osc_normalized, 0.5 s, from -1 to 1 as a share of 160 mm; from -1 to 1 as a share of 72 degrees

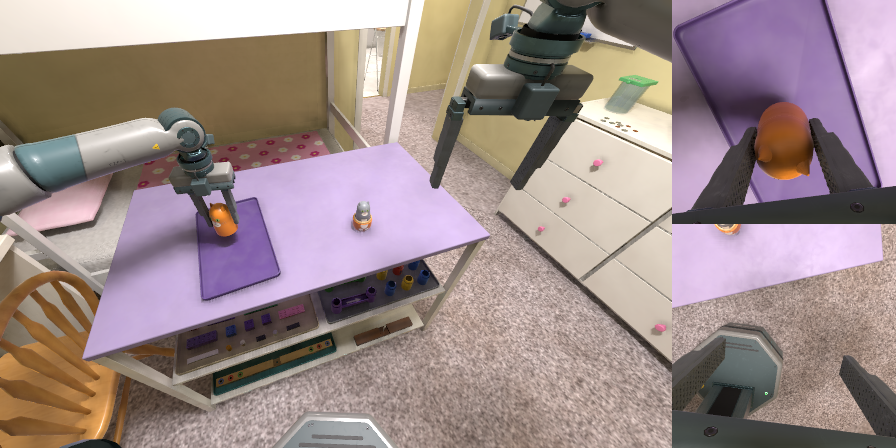R 494 -225 1092, 0 0 -100, 0 -100 0, 128. L 619 327 852, 1 0 -100, 20 -98 0, 57. Base. Camera 135 3 1355, 69 2 -73, 3 -100 0

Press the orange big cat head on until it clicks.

[0.002, -0.002, -0.001, 0.000, 0.000, 0.000, -1.00, 0.142, -0.741, 0.234, 0.001, 0.001, 0.113, 0.27, 0.000, 0.000, 0.000]
